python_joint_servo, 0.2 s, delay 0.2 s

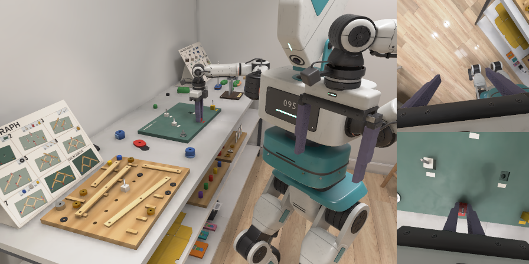R joints 93 142 -94 102 -93 89 20, 38 -654 813, 0 0 -100, -86 -52 0, 21. L joints -9 138 37 105 -38 94 -143, 349 269 1107, 0 0 -100, 0 -100 0, 128. Torso joints 270. Base. Camera 884 574 1442, -51 -75 -43, -82 57 -2
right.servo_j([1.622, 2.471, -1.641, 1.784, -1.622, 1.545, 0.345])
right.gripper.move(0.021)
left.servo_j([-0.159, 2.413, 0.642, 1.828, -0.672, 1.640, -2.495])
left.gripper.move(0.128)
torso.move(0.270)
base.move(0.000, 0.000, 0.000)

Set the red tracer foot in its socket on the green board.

right.servo_j([1.623, 2.472, -1.643, 1.786, -1.623, 1.543, 0.345])
right.gripper.move(0.036)
left.servo_j([-0.158, 2.414, 0.642, 1.827, -0.671, 1.641, -2.495])
